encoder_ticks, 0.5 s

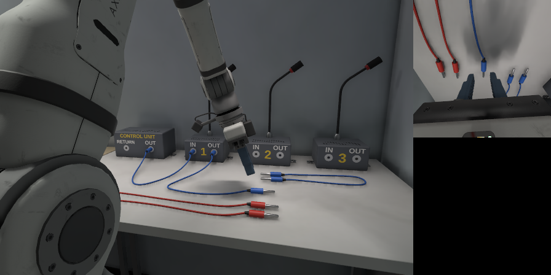R joints 20 23 116 -31 40 97, 485 -236 74, -3 -34 -94, 100 -7 -1, 32. Torso joints 393. Camera -120 -154 288, 98 4 -22, 3 -100 -3
2280,2306,3369,1699,2505,3155,32,393

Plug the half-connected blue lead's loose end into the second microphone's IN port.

2290,2342,3356,1687,2494,3200,32,393
